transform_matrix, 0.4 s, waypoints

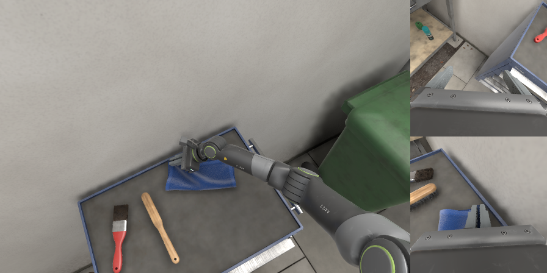R 652 -463 1004, 77 20 -61, 25 -97 0, 5. L 572 267 1062, 58 -29 -76, -25 -95 17, 110. Camera 342 -144 1906, 22 -44 -87, -95 -31 -8
right matrix: 0.587 0.251 0.770 0.652 0.154 -0.968 0.199 -0.463 0.795 0.002 -0.606 1.004; gripper: 0.005
left matrix: 0.775 -0.249 0.581 0.572 -0.092 -0.954 -0.286 0.267 0.626 0.168 -0.762 1.062; gripper: 0.110

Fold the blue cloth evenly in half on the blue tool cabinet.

right matrix: 0.589 0.240 0.772 0.655 0.146 -0.971 0.190 -0.465 0.795 0.001 -0.607 0.994; gripper: 0.030
left matrix: 0.774 -0.249 0.582 0.571 -0.092 -0.954 -0.287 0.268 0.627 0.169 -0.761 1.062
